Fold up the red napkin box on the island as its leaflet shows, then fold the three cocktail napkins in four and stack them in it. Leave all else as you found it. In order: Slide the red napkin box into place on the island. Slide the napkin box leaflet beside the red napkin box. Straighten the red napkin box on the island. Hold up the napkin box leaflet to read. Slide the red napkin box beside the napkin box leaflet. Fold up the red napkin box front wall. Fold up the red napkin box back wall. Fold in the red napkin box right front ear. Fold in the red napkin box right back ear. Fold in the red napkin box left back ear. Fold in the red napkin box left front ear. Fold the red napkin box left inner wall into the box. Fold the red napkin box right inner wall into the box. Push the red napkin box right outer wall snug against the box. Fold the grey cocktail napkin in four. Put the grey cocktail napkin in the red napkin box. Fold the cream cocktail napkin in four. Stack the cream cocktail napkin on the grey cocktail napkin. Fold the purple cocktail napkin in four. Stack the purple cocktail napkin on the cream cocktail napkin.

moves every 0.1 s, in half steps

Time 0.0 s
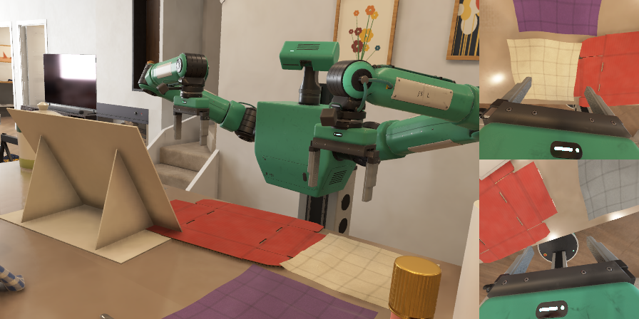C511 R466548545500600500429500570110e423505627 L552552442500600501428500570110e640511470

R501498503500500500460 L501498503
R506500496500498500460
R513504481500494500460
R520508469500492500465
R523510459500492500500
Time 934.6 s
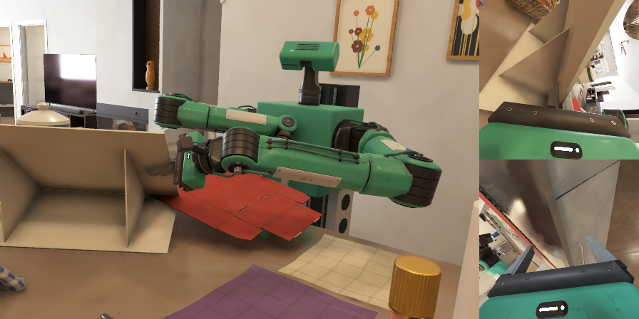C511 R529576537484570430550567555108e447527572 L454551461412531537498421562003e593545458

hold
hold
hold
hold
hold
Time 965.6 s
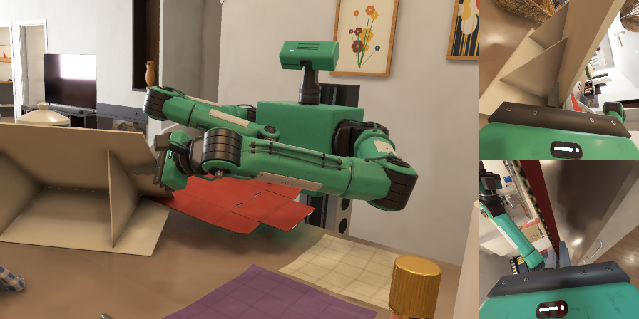C511 R525568517503542409513590542003e436522584 L447550457416530545505422562003e582548459

hold
hold
hold
hold
hold
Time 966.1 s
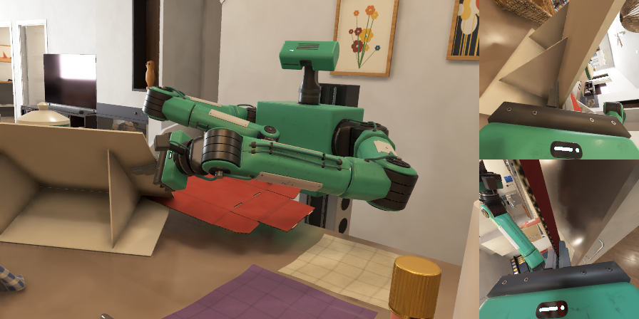C511 R525568517503541409513590541003e436522584 L448550457416530544505422562003e582548459

hold
hold
hold
hold
hold
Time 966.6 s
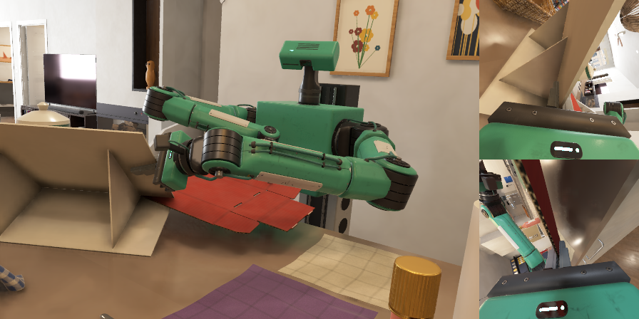C511 R525568517503542409513590542003e436522584 L447550457416530544505422562003e582548459

hold
hold
hold
hold
hold
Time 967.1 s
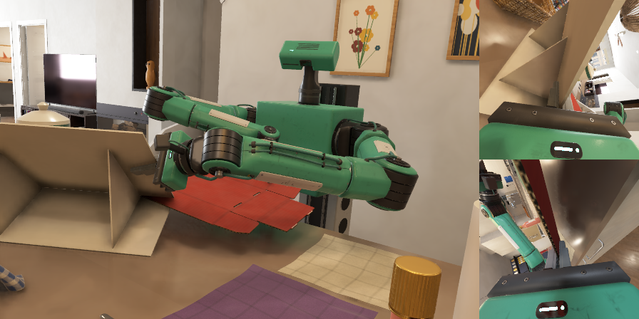C511 R525568517503541409513590541003e436523584 L448550457415530544505422562003e582548459

hold
hold
hold
hold
hold
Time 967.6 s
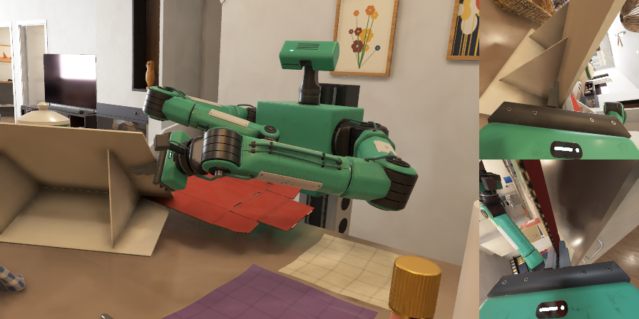C511 R525568517503541409513590541003e436522584 L447550457415530544505422562003e582548459

hold
hold
hold
hold
hold
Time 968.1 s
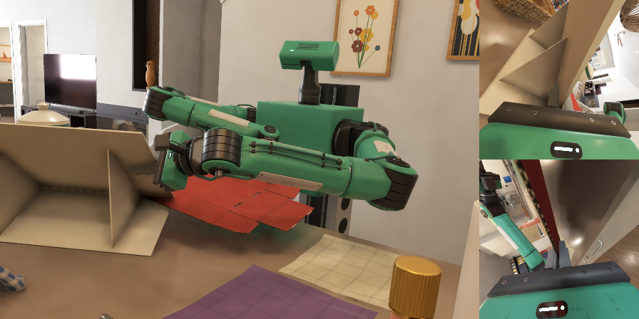C511 R525568517503542409513590542003e436522585 L447550457415530544505422562003e582548459

hold
hold
hold
hold
hold
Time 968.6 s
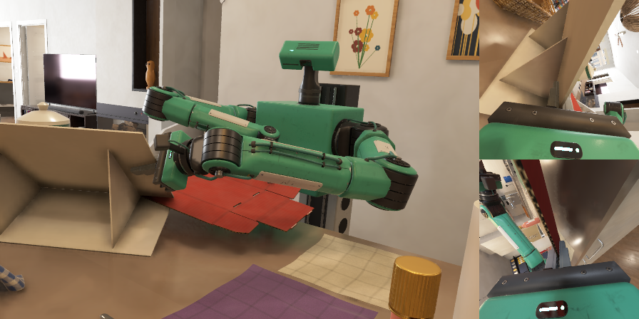C511 R525568517503541409513590541003e436522585 L447550457415530544505422562003e582548459

hold
R499500504503500503515
R499500504501500503500
hold
hold
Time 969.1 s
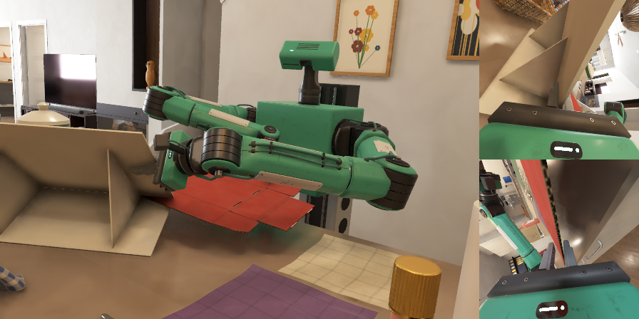C511 R525569517503542409512590542018e436522584 L447550457416530545505422562003e582548459

hold
R493500502502504501500
R485502501501510503500
R478502501500512506500
R478502501502512507500
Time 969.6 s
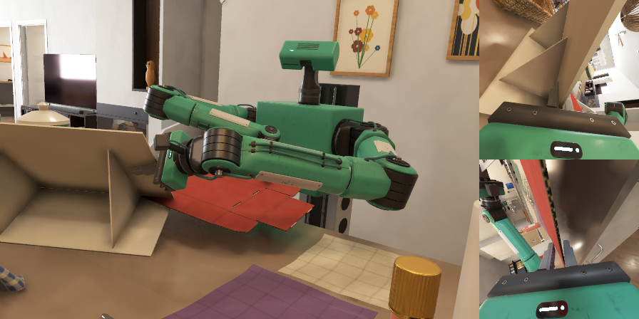C511 R522569517497543410513590542018e437521584 L447550457416530544505422562003e582548459

R478502501502514507500
R478502501502514507500
R476504502502512507500
R476502502502512505500
R482500502501510504500
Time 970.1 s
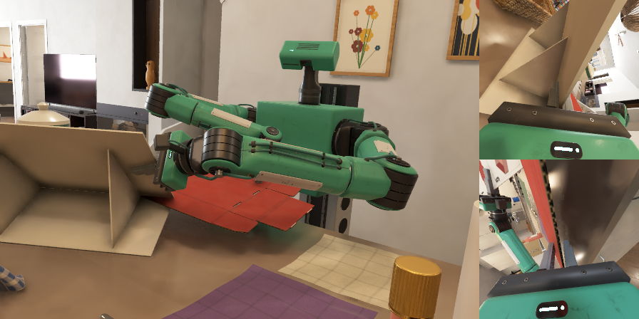C511 R516570516484544412512590543018e439520583 L448550457416530544505422562003e582548459

hold
hold
R501498503500500500482
Re497498503
hold
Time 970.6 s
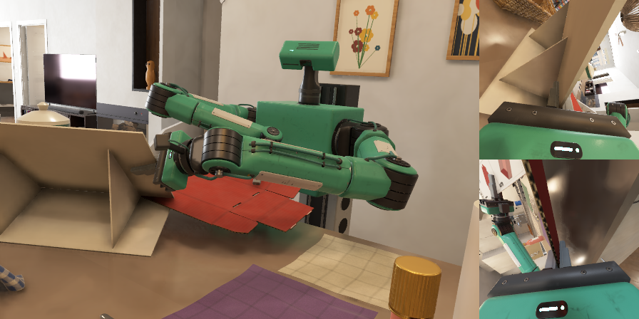C511 R515570516482544412512590542003e439519582 L448550457416530544505422562003e582548459

hold
hold
R501502503507500498500
R501500503513500494500
R501500504520502492500
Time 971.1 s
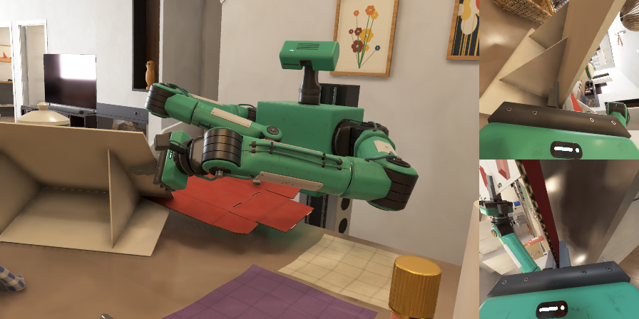C511 R515570516482546413515588544003e439520583 L448550457416530544505422563003e582548459

R501498503520502490500
R499498502525504490500e491486514
R499498502527502489500 Le491496501
R499498502528502487500
R499500502529502485500
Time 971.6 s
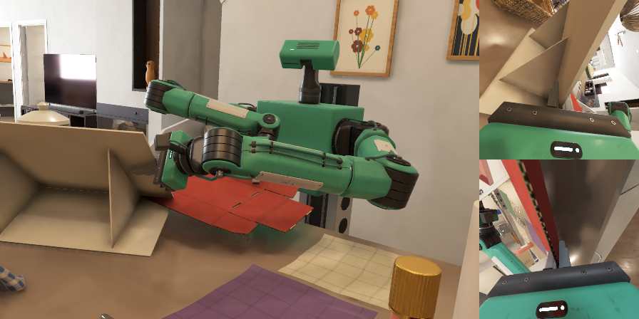C511 R515570516486564425526576560002e437517586 L448550457415530544505422562003e582547459

R499498502529502483500
R499498502531502484500
R500498500533504486500
R500498500531504485500
R500498500529502483500
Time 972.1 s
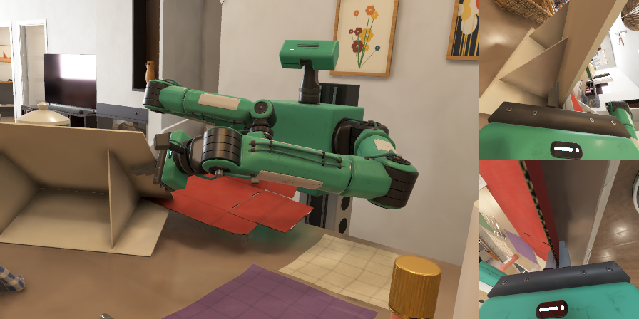C511 R515569515495583444538554575003e436517587 L448550457416530544505422563003e582547459

R499500502529502483500
R500498500529502485500
R500498500526502486500
R500500500524502487500
R500500500521500488500
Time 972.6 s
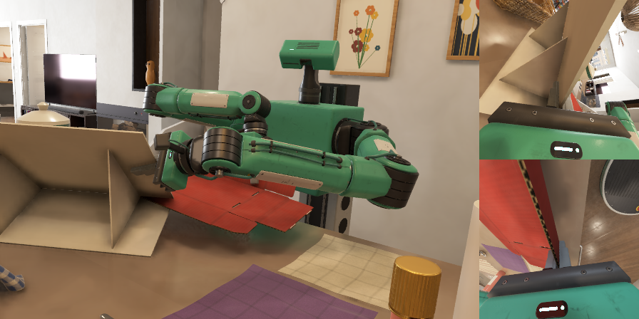C511 R515569514506593465547528584003e435520586 L448550457416530544505422563003e582547459

R499500502519500490500
R499500502516500491500
R499500502513500494500e503504497
hold
hold
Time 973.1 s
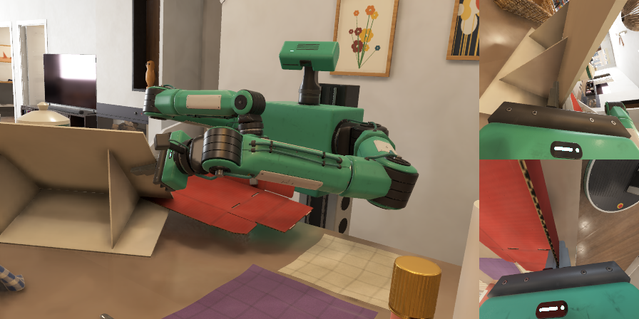C511 R515569514513596476550514586003e436522585 L448550457416530544505422563003e582548459

hold
hold
hold
hold
hold
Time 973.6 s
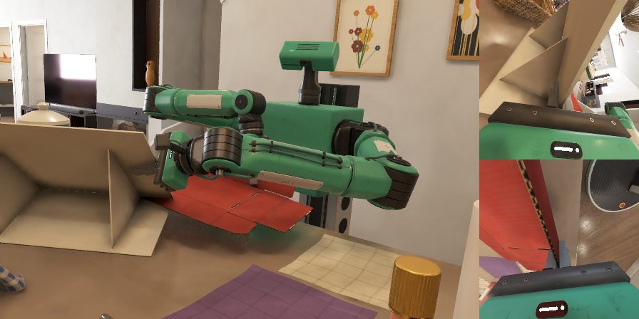C511 R514569514512596476550515585002e436522585 L448550457415531544504422563003e582548459

hold
hold
hold
hold
hold
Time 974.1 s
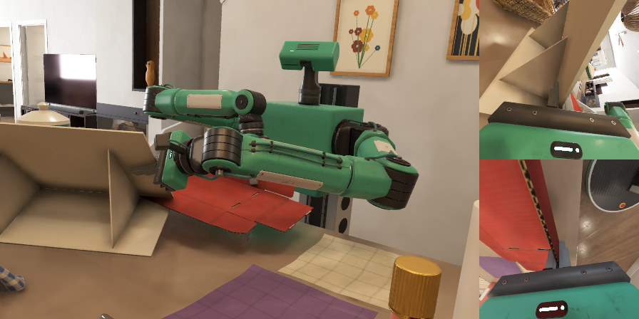C511 R514569514512596476550515585003e436522585 L448550457415530544505422563003e582548459

hold
hold
hold
hold
hold
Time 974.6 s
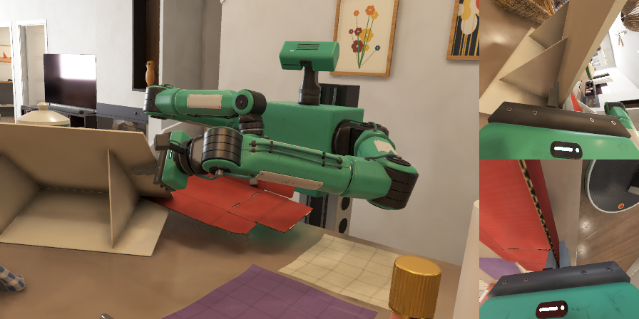C511 R515569514512596476550515585003e436522585 L448550457416530544505422562003e582548459

hold
hold
hold
hold
hold
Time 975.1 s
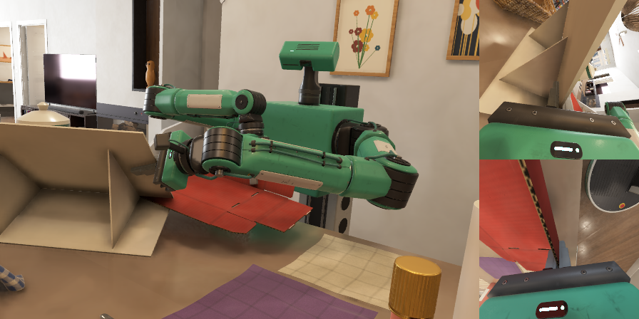C511 R514569514512596476550515585003e436522585 L448550457416530544505422563003e582548459

hold
hold
hold
L499496504
L497496503
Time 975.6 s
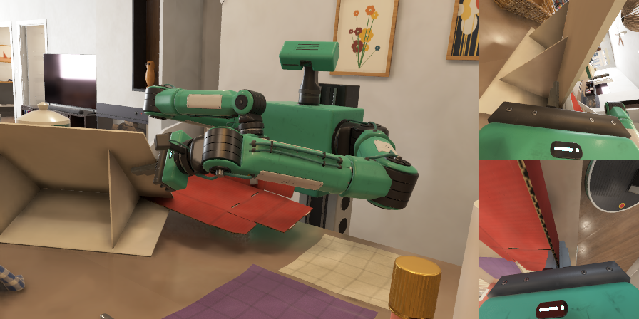C511 R514569514512596476550515585003e436522585 L448550457416530544505422563003e582548459

hold
L497496503
L497496503503502499500
hold
hold
